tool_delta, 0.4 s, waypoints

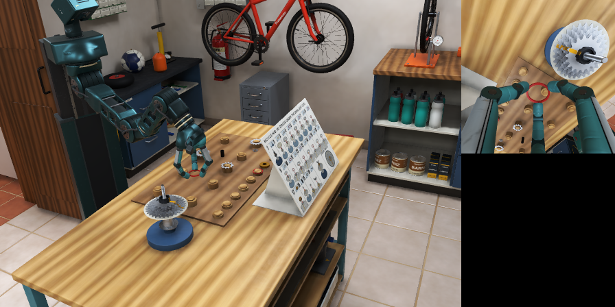R -158 648 1190, 0 100 0, -90 0 45, 37, tips 0 -26 152, 24 14 152, -23 13 152. Base. Camera 849, -3 45 89, 100 7 0

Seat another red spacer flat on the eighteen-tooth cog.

R600556481500501516485t500504499i497497499m503497499 B500500500
